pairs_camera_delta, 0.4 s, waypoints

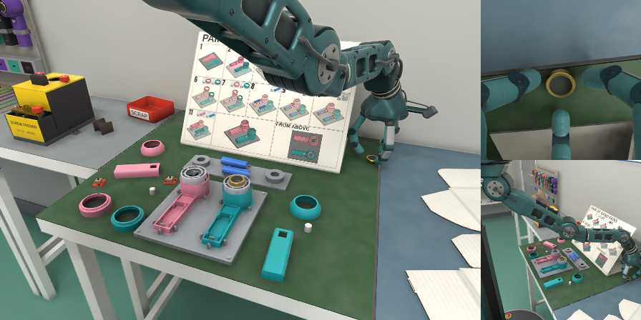R 324 -20 798, 0 86 51, -85 28 -45, 45, tips 0 -30 153, 27 16 153, -27 16 153. Base. Camera 422, 0 -86 -51

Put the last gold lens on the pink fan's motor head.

position x=+1 y=+10 z=+7 rotation rx=+0.1 ry=+0.0 rz=-0.1 grip=-15 thumb thumb_x=+0 thumb_y=+8 thumb_z=+0 index index_x=-7 index_y=-4 index_z=+0 middle middle_x=+8 middle_y=-5 middle_z=+0 | base forward=+0 left=+0 turn_left=+0.0
